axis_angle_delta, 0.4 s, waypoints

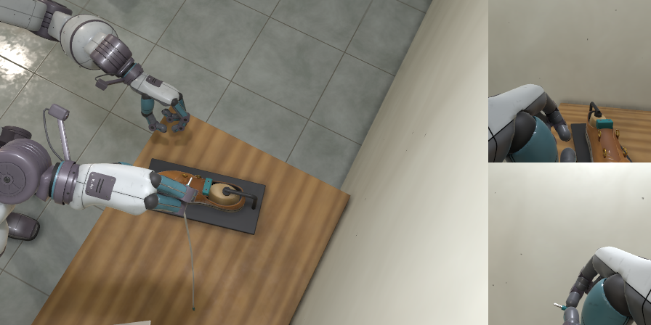R 839 -262 729, 71 20 -68, 70 -27 66, 0, tips 25 46 133, 28 66 136, 9 56 79. L 694 72 148, 32 -57 -76, -95 -15 -28, 3, tips 24 -41 133, 27 -75 135, 8 -55 93. Base. Camera 935 -516 1613, -2 35 -94, 98 19 5

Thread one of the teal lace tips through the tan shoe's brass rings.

right position: 3.2 4.3 1.7; rotation: -0.85 -0.19 -0.50 1.4; gripper: 0.0; thumb: 0.2 0.5 -0.3; index: 0.1 -0.5 -0.3; middle: 0.0 0.0 0.0
left position: 0.0 0.0 0.0; rotation: -0.89 -0.11 -0.44 0.1; gripper: 0.3; thumb: 0.0 0.0 0.0; index: 0.0 0.0 0.0; middle: 0.0 0.0 0.1
base: 0.0 0.0 0.0
